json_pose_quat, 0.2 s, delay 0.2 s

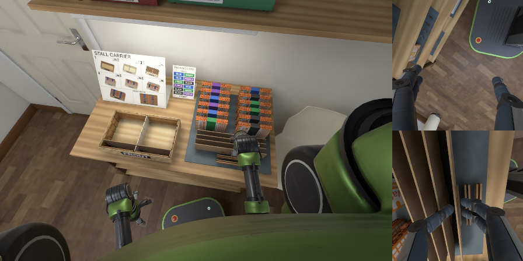R 352 -295 78, 0 0 -100, -91 41 0, 13, tips 0 -16 145, 12 15 147, -12 15 146. L 223 236 -14, 17 2 -98, -98 -10 -17, 126, tips 0 75 145, 12 -74 147, -12 -74 147. Base. Head -15 62. Camera 92 -17 904, 45 -12 -88, -26 -97 0
{"right": {"position": [0.352, -0.295, 0.078], "rotation": [0.001, -0.544, 0.839, -0.001], "gripper": 0.013, "thumb": [0.000, -0.016, 0.145], "index": [0.012, 0.015, 0.147], "middle": [-0.012, 0.015, 0.146]}, "left": {"position": [0.223, 0.236, -0.014], "rotation": [0.065, -0.739, 0.668, -0.058], "gripper": 0.126, "thumb": [0.000, 0.075, 0.145], "index": [0.012, -0.074, 0.147], "middle": [-0.012, -0.074, 0.147]}, "base": [0.000, 0.000, 0.000], "head": [-0.263, 1.085]}

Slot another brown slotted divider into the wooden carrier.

{"right": {"gripper": 0.000, "thumb": [0.000, -0.009, 0.145], "index": [0.012, 0.005, 0.146], "middle": [-0.012, 0.007, 0.147]}}
